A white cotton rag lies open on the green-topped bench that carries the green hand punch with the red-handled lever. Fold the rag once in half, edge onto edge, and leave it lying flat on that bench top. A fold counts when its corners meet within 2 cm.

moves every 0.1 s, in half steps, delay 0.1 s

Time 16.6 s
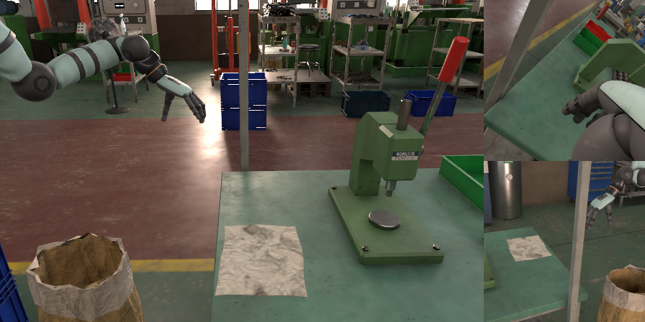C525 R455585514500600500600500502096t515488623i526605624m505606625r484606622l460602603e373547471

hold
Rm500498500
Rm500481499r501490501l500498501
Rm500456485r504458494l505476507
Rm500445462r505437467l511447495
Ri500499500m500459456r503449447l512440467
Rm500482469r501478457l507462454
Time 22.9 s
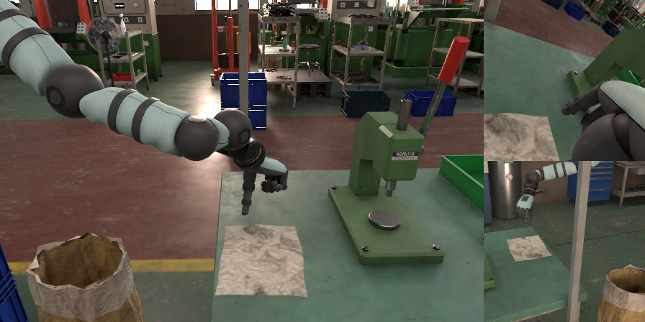C525 R512608429501600500564499577072t515488623i526605625m505543574r489540566l473538560e425540412

R500532500e502536499
R500534500e500536500
R500536500e502536499
R500538500e502538499
R500536500e502538499
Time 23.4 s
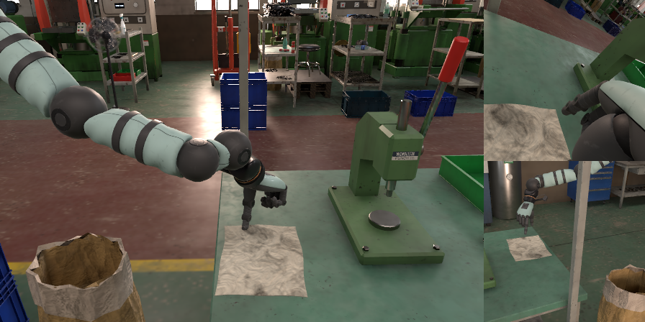C525 R512619429501600500564499577072t515488623i526605625m505543574r489540566l473538560e425550412

R500538500e500538500
R500536500e500538500
R500536500e502538499
R500540500e502538499
R500538500e501538497
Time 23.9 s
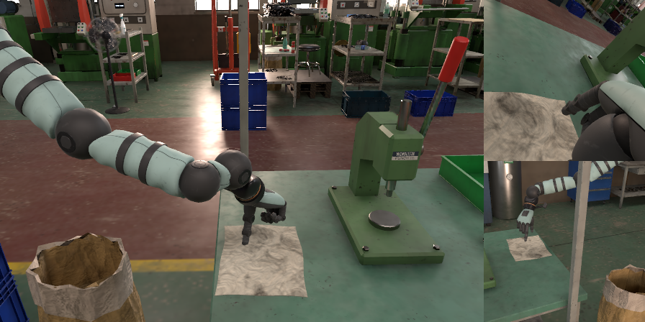C525 R512629429501600500564499577072t515488623i526605625m505543574r489540566l473538560e425560412

R500538500e500538500
R500536500e499538498
R500534500e499538498
R500526500e501538497
R500516500e501526497
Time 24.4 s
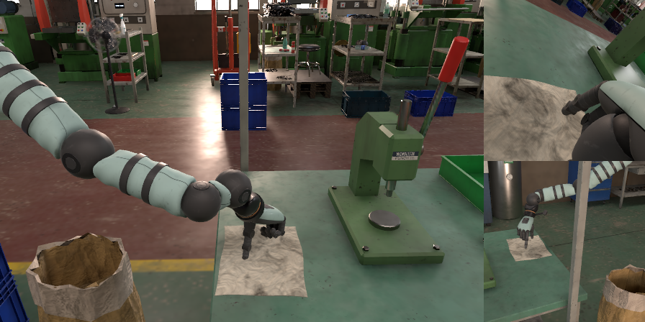C525 R512639430500600500564499577072t515488623i526605625m505543574r489540566l473538560e425571412

Re501510497
hold
hold
hold
R500504500
R500508500
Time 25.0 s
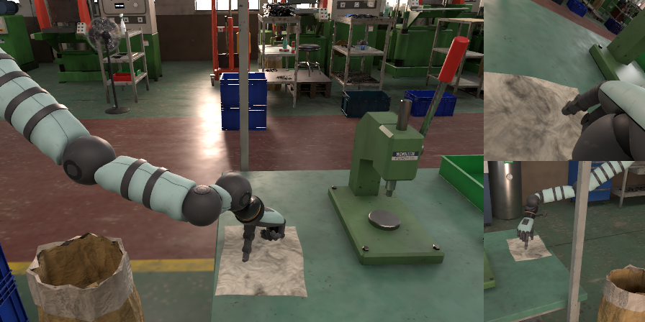C525 R512640429501600500564499577072t515488623i526605625m505543574r489540566l473538560e425574412

R498512501
R500512500
R500512500
R500510500
R498512501
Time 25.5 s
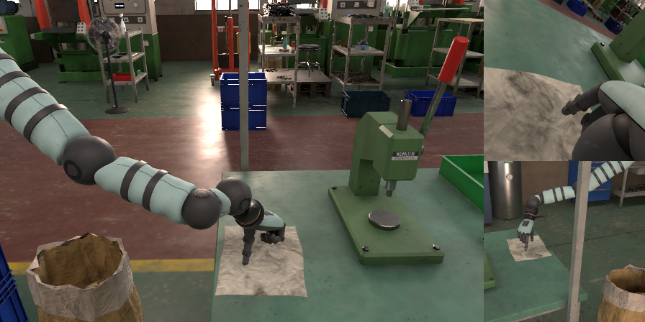C525 R512643429501600500564499577072t515488623i526605625m505543574r489540566l473538560e425574412

R500512500
R502510499
R502510499
R500512500
R498500501
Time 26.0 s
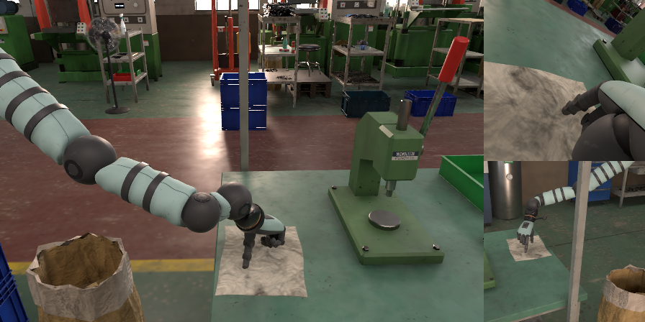C525 R512645429501600500564499577073t515487623i526605624m505543574r489540566l473538560e426574412

hold
Ri500499500
hold
hold
hold
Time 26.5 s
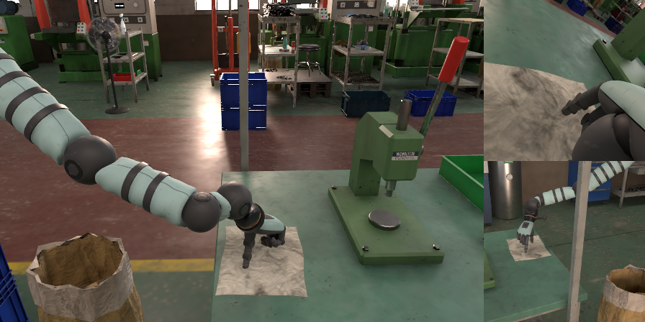C525 R512645429501600500564499577073t515487623i526605624m505543574r489540566l473538560e426574412

Rt500501500
R497504499
hold
R498506501502512499500t500502501
R498506501500524500500
R496506501500530500500i500499500
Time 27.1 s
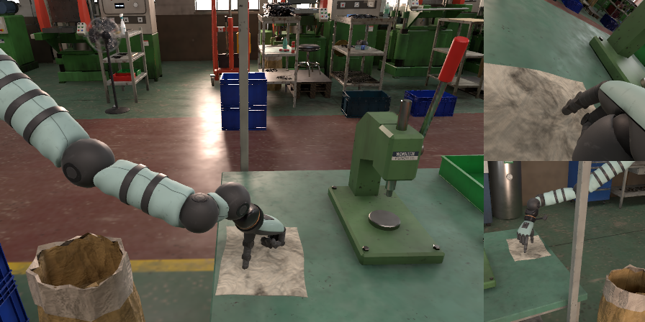C525 R512646429501600501569499573073t514487622i526605624m505543574r489540566l473538560e424576413

R498508501500532500500i500498500
R498508501500534500500t502503501i500497501
R498508501502534499500i499495501
R496508501502534499500i499494502
R496508501500534500500t503504501i499493502
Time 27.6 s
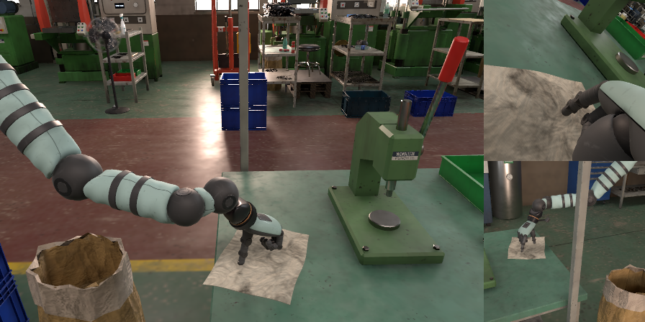C525 R512645429501600501586499552072t514487622i526604624m505543574r489540566l473538560e414587419

R497510503500534500500i499493502
R496510499500534500500i499493502
R496510499499534503500t502503501i499493502
R494508500499534503500i499493502
R496510499498534501500
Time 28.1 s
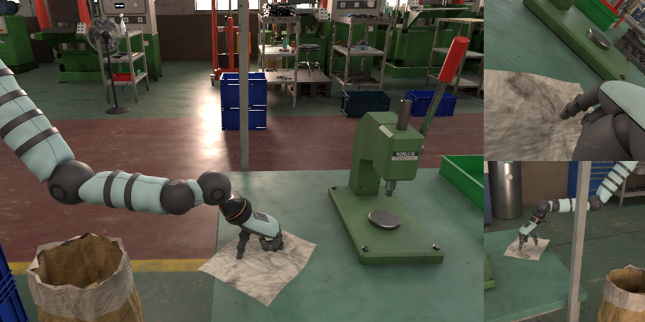C525 R513645429501600501598499520067t516489623i525598626m505543574r489540566l473538560e406594426

R495510498499534503500t501501500
R496510499499534503500i500496500
R496510499499532503500i500498500
R494510500499534503500t500501500
R495508498499534503500t500502500i500499500
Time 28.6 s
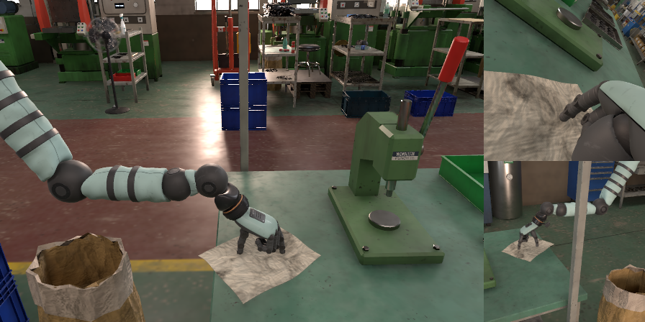C525 R513645429502600501599498490065t516490623i525595627m505543574r489540566l473538560e402597433

R496510499499534503500i500499500
R495510498499534503500
R496508499499534503500t500501500
R496508499499534503500
R496508499499534503500
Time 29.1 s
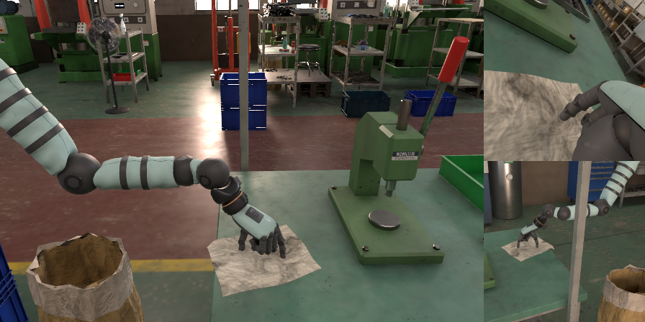C525 R513645429502600500591498460064t516492623i525596626m505543574r489540566l473538560e404596440

R491508499499534503500i500497501
R483508500499532504500
R477508500499526504500
R480510498499516503500
Rt500498500
